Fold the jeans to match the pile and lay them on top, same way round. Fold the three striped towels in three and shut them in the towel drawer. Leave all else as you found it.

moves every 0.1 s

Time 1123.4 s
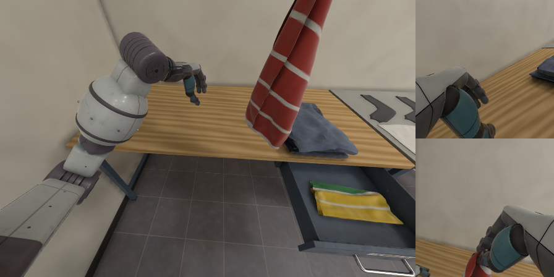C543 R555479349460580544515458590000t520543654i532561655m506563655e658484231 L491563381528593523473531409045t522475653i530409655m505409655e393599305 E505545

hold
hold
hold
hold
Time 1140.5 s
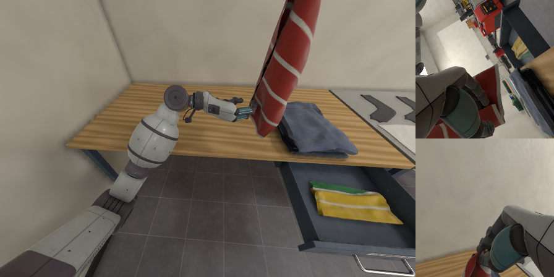C543 R553476359497580560569458559000t519544654i531561654m506564656e630451244 L535568371579509561439500579035t521470653i530414654m506414654e418625293 E505545

L500500503
L500500503
L500500502
L500500502
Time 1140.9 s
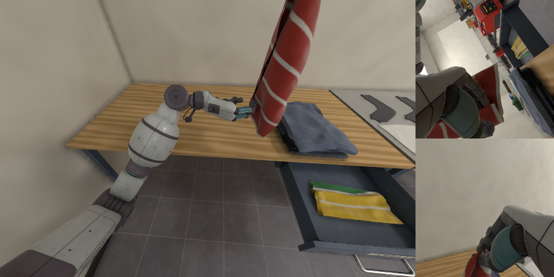C543 R553476359497580560569458559000t519544654i531561654m506564656e630451244 L535568372579509561439500579035t521470653i530414654m506414654e418625293 E505545

L500500503
L500500503
L500500503
L500500503
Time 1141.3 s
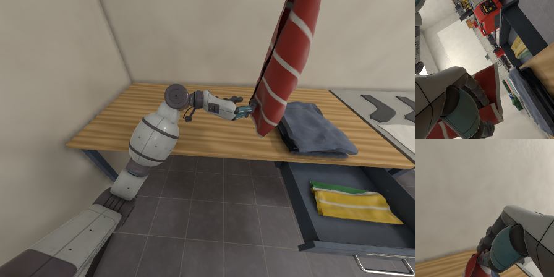C543 R553476359497580560569458559000t519544654i531561654m506564656e630451244 L535568373579509561439500579035t521470653i530414654m506414654e419625294 E505545

L500500503
L500500503
L500500503
L500500502
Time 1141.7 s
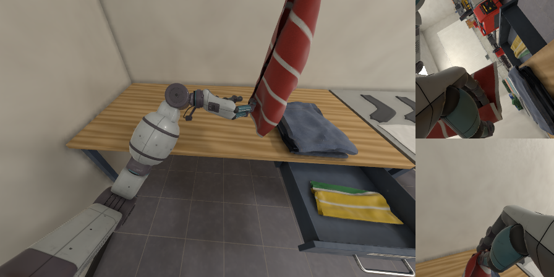C543 R553476359497580560569458559000t519544654i531561654m506564656e630451244 L535568375579509561439500579035t521470653i530414654m506414654e419624294 E505545

L500500502
L500500503
L500500503
L500501503
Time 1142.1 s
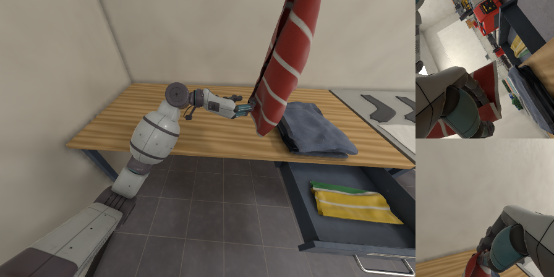C543 R553476359497580560569458559000t519544654i531561654m506564656e630451244 L535568376579509561439500579035t521470653i530414654m506414654e419624295 E505545

L500501503
L500500502
hold
L500500501
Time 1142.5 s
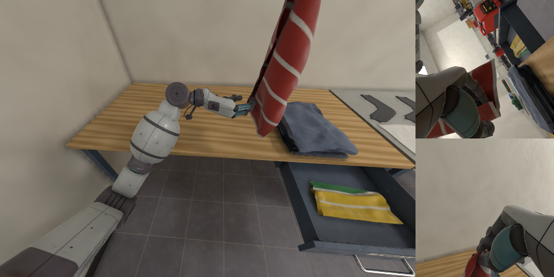C543 R553476359497580560569458559000t519544654i531561654m506564656e630451244 L535568376579509561439500579035t521470653i530414654m506414654e420624295 E505545

hold
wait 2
Lt500496500i500503500m500503500
L501500500t500494500i500505500m500505500
L502500500t500494500
